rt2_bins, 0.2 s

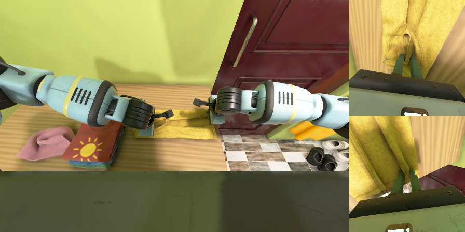R 499 -169 23, 40 -1 -92, 92 -1 40, 18. L 444 100 32, 41 0 -91, -91 1 -41, 18. Base. Head 0 56. Camera 178 0 485, 56 0 -83, 0 -100 0

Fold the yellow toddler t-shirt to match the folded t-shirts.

0 121 128 128 128 146 128 212 121 128 127 128 147 128 213 128 128 128 128 128
